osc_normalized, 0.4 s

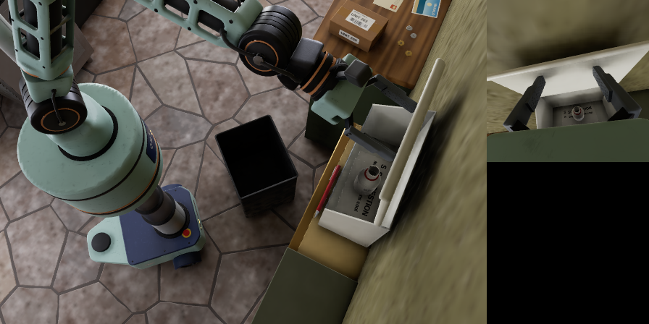R 631 -408 1650, 64 -67 -37, -72 -69 0, 80. Camera 375 -599 2189, 4 37 -93, 95 -30 -8

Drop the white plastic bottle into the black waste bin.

[-0.125, 0.069, -0.337, 0.280, 0.281, 0.014, -1.00]
